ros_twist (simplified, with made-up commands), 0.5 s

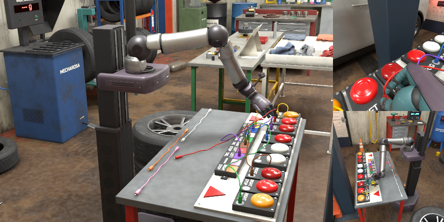R 637 301 76, 51 36 -79, 58 -82 0, 0, tips 15 35 124, 16 56 126, 6 43 74, -10 40 66, -21 39 60. Base. Camera 877 -1640 764, -37 87 -33, 92 38 -2

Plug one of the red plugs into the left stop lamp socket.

twist: {linear: {x: -0.008, y: 0.000, z: -0.014}, angular: {x: -0.05, y: -0.03, z: 0.00}}
gripper: {position: 0.000}
thumb: {thumb_x: 0.000, thumb_y: 0.009, thumb_z: -0.003}
index: {index_x: 0.001, index_y: -0.013, index_z: -0.005}
middle: {middle_x: 0.002, middle_y: 0.000, middle_z: -0.006}
ring: {ring_x: 0.000, ring_y: 0.000, ring_z: -0.006}
little: {little_x: -0.001, little_y: 0.000, little_z: -0.005}
cmd_vel: {linear: {x: 0.000, y: 0.000}, angular: {z: 0.000}}
